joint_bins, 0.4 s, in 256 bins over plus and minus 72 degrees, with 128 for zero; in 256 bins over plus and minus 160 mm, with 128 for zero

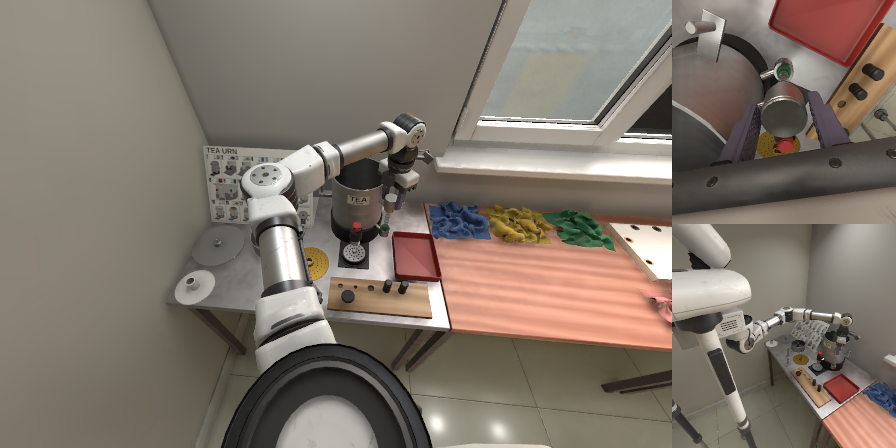R joints -19 93 89 82 87 92 -1, 783 -222 239, 0 0 -100, -88 -47 0, 49. Torso joints 675. Base. Camera 248 -6 744, 67 -5 -74, -8 -100 0

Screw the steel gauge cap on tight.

128 129 130 128 126 127 49 113 127 128 128 128
